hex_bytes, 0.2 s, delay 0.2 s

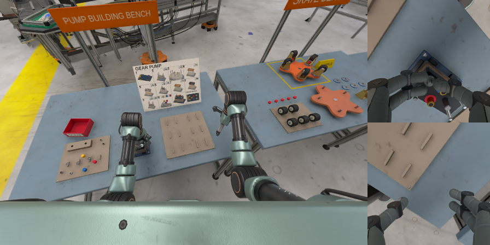R 213 655 399, 0 100 0, 58 0 81, 69, tips 0 -44 146, 12 43 147, -12 43 146. L -232 705 315, -7 100 -4, -63 -7 -77, 7, tips 0 15 130, 12 -9 130, -12 -9 131. Base. Head 0 56. Camera 777, 0 83 55, 100 0 0

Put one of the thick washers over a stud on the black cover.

800800800800800800734800800800800800800800800800800800800800800800EFB80082780D8007E580B8007E680D800800800800800
